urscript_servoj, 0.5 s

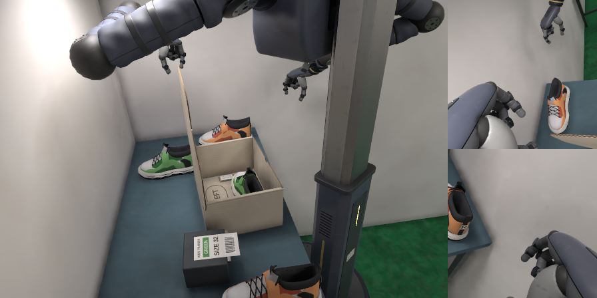R joints -47 46 -15 133 -24 -44 63, 270 -261 192, 14 0 -99, 99 0 14, 37, tips 15 11 124, 15 83 125, 6 44 74, -10 40 66, -21 39 59. L joints 53 57 -57 112 98 -66 -44, 450 159 389, 4 -6 -100, -3 100 -6, 25, tips 15 -19 124, 15 -74 125, 6 -44 74, -10 -40 66, -21 -39 60. Torso joints 930. Base. Camera -476 743 718, 66 -54 -53, -67 -74 -8
servoj([-0.8212, 0.8054, -0.2548, 2.3208, -0.4102, -0.7682, 1.1045]) # right
rq_move(157) # right
set_thumb([0.015, 0.011, 0.124]) # right
set_index([0.015, 0.083, 0.125]) # right
set_middle([0.006, 0.044, 0.074]) # right
set_ring([-0.010, 0.040, 0.066]) # right
set_little([-0.021, 0.039, 0.059]) # right
servoj([0.9306, 0.9896, -0.9983, 1.9493, 1.7077, -1.1484, -0.7753]) # left
rq_move(189) # left
set_thumb([0.015, -0.019, 0.124]) # left
set_index([0.015, -0.074, 0.125]) # left
set_middle([0.006, -0.044, 0.074]) # left
set_ring([-0.010, -0.040, 0.066]) # left
set_little([-0.021, -0.039, 0.060]) # left
set_torso([0.930])
set_base([0.000, 0.000, 0.0000])

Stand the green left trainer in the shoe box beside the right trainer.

rq_move(156) # right
servoj([0.8724, 0.9227, -1.0357, 1.6222, 1.7317, -1.2889, -1.3626]) # left
set_middle([0.006, -0.044, 0.073]) # left
set_ring([-0.010, -0.040, 0.065]) # left
set_base([0.000, 0.000, 0.0002])
